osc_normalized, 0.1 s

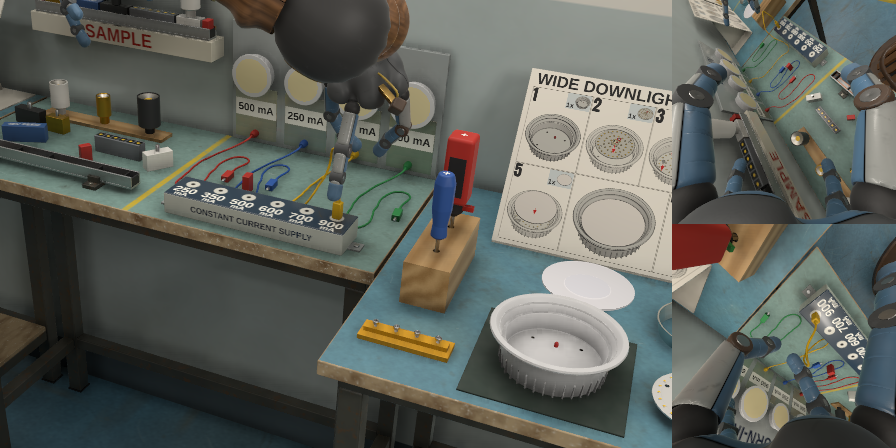R 679 -367 946, 27 9 -96, -29 96 0, 19, tips 0 -19 179, 141 0 161, 0 19 179, -138 0 163. L 648 212 1066, 16 -72 -67, -97 -25 4, 195, tips 0 110 179, 110 0 179, 0 -110 179, -110 0 179. Camera -372 -1094 1476, 71 53 -47, 62 -78 6

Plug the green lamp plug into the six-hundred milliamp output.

[0.117, -0.028, -0.016, -0.015, 0.045, 0.005, 0.81, 0.000, 0.000, 0.000, 0.000, 0.000, 0.000, 0.000, 0.000, 0.000, 0.000, 0.000, 0.000, 0.000, 0.000, 0.000, 0.000, 0.000, 0.000, -1.00, 0.000, 0.000, 0.000, 0.000, 0.000, 0.000, 0.000, 0.000, 0.000, 0.000, 0.000, 0.000]
